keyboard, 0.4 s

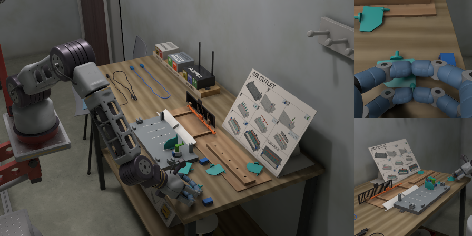R 43 963 1103, 69 64 34, 44 0 -90, 0, tips 18 -7 130, 18 6 130, -18 7 130, -18 -8 130. Base. Camera 980, -1 52 85, 100 1 0

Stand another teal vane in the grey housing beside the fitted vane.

> r18
